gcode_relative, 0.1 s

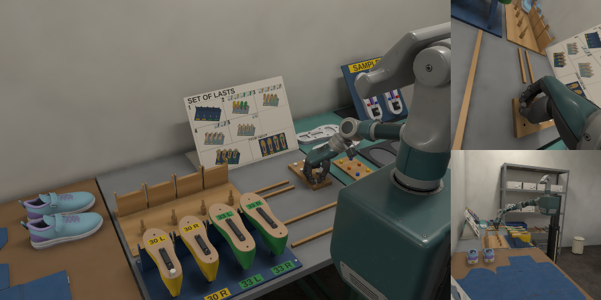R 565 -345 21, -1 0 -100, 63 77 -1, 5, tips 16 36 124, 24 55 125, 7 57 125, -10 40 59, -21 40 54. Base. Camera -223 546 880, 71 -46 -53, -56 -83 -3

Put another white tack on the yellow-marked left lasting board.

G91 G1 X0.1 Y1.2 Z7.0 A0.0 B0.0 C0.0 S0.0
